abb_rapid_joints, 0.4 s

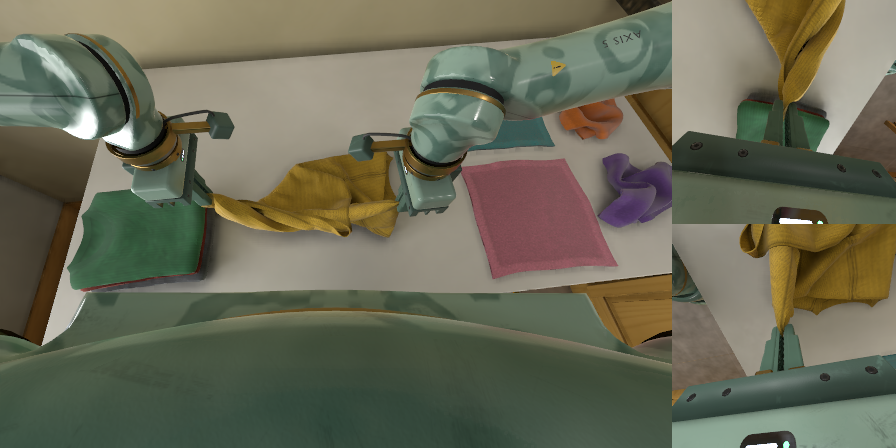R joints 103 35 -104 135 -125 95 -26, 332 -114 908, 0 0 -100, 99 12 0, 3. L joints 105 59 -105 140 114 -99 27, 341 222 917, 0 1 -100, -99 -12 0, 5. Torso joints 282. Base. Head 0 69. Camera 145 0 1291, 36 0 -93, 0 -100 0
T_ROB_R: MoveAbsJ [103.4,34.9,-103.7,134.6,-124.6,95.5,-25.9], vmax, fine, tool0;
T_ROB_R: g_MoveTo 3.3;
T_ROB_L: MoveAbsJ [105.1,59.4,-104.5,139.7,114.2,-98.7,27.3], vmax, fine, tool0;
T_ROB_L: g_MoveTo 5.0;
Set_torso [282.0];
Set_base [0.0,0.0,0.0];
Set_head [0.1,68.8];

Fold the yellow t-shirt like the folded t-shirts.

T_ROB_R: MoveAbsJ [110.6,38.0,-98.5,133.6,-115.4,99.8,-32.9], vmax, fine, tool0;
T_ROB_R: g_MoveTo 0.0;
T_ROB_L: MoveAbsJ [109.0,57.9,-103.0,138.2,120.4,-100.6,27.6], vmax, fine, tool0;
T_ROB_L: g_MoveTo 0.0;
Set_base [0.1,0.0,0.0];
